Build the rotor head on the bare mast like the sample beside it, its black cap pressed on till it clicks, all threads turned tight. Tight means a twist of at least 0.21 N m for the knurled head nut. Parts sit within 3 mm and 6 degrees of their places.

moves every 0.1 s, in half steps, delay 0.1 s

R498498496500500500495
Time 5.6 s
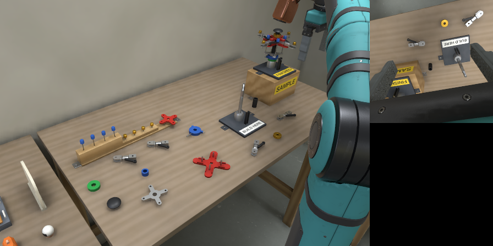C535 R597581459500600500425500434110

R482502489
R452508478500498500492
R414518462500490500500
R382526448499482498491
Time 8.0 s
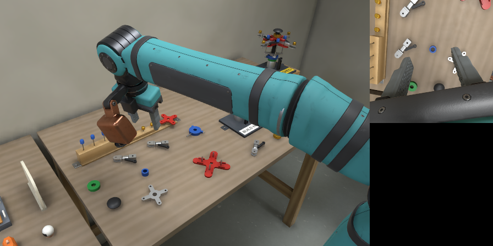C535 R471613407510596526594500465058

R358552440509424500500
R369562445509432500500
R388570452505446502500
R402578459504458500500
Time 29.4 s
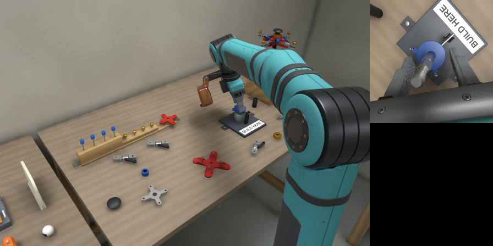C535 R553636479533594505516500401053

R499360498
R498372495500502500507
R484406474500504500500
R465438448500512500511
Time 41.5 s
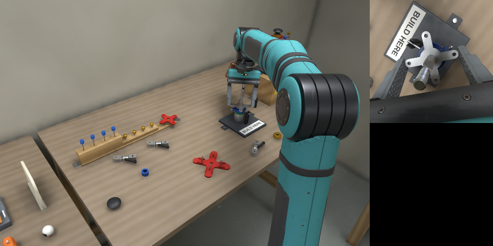C535 R554640479497594466400500508076

hold
R499496498500500500510
hold
hold
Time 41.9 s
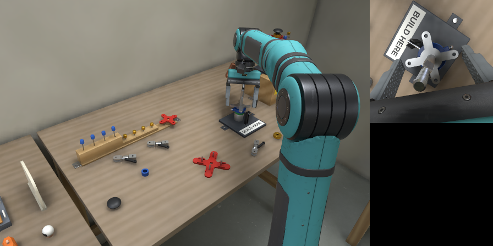C535 R554640479497594466400500508086

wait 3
R500474496
R500448496
R500404496
R499376498502500499497
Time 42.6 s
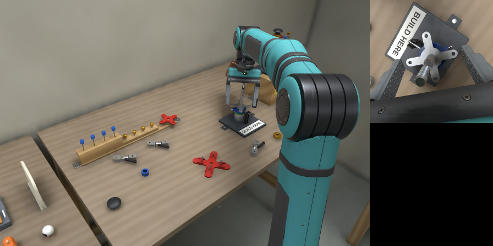C535 R554636479497594466400500508086

R502368499
R506382504500496500482
R522422523500478500500
R541464545498454501484
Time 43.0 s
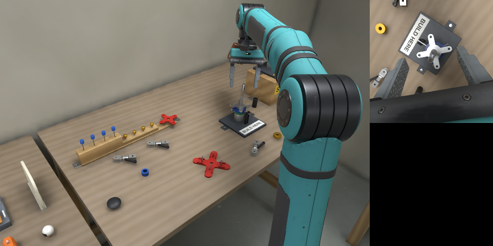C535 R554616479497594467400500507065

R553502564499422498500
R560526569499398498493
R559538567499382498500
R559542566500376500500
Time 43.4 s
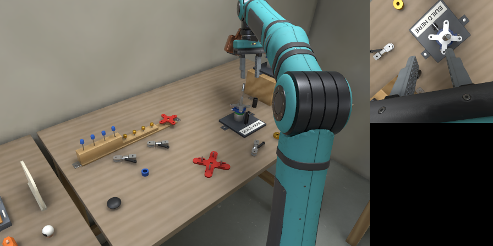C535 R562616489512594469406500466041

R557550562500374500500
R553558559500374500500
R547572549499378498500
R539582542501388497500
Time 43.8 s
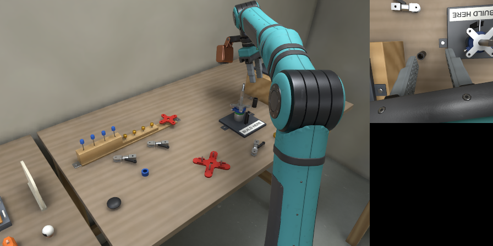C535 R571625500529594483450500413041

R526582528502418499500
R514572516502452499500
R505548506
R501524502500494500500
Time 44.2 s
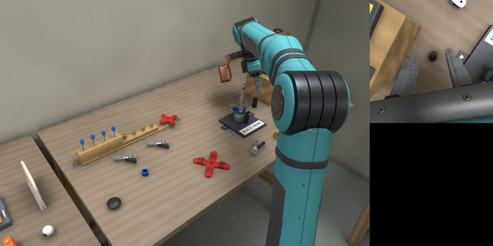C535 R576638505534594497492500400041

hold
R500498496
hold
hold
R497520497
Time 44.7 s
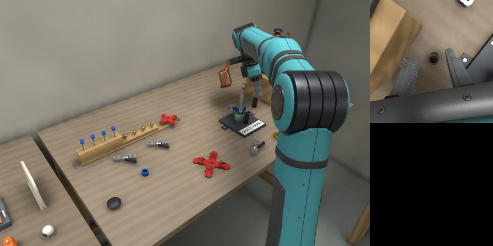C535 R576640505534594497493500400041

R492542497
R490554498
R493548499
R497534497
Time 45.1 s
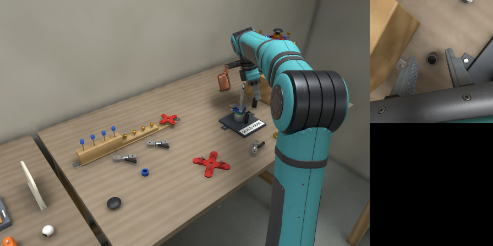C535 R575647505534594497493500400041

R499522498
hold
hold
R501498497
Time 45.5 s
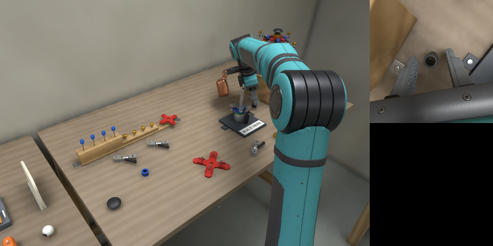C535 R574651505534594497493500400041

R501498497500500500460
hold
hold
hold
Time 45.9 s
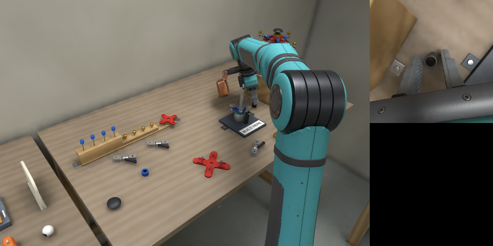C535 R575651505534594497493500400018

hold
hold
R500462496
R498426495
R492378488
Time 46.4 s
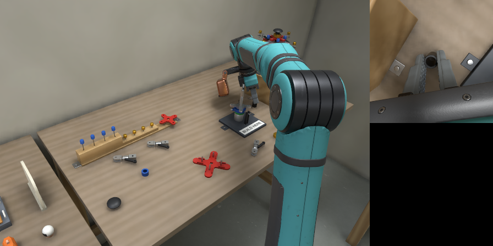C535 R575647505534594497493500400018

R486352480
R476348467500502500500
R465358452
R450380435
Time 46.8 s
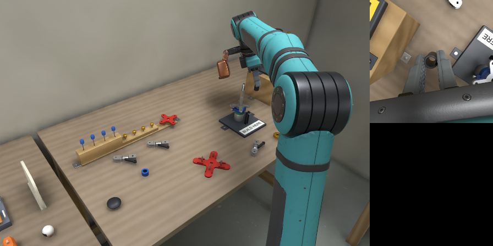C535 R572624501534594497493500400018

R439402420500502500500
R427416404
R423432399500504500500
R432458410
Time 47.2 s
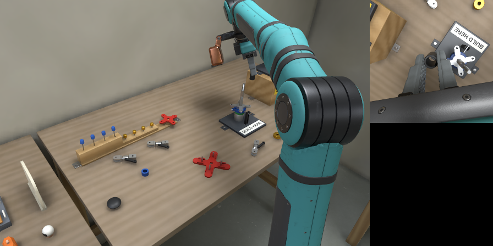C535 R561610487534594497492500400018

R450482433
R471500461
hold
hold
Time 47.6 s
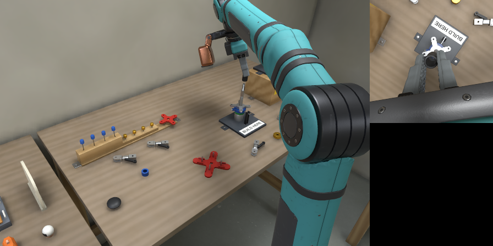C535 R554608479534594497491500400018

R500498496
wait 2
R501508497
R501522497
R501538497
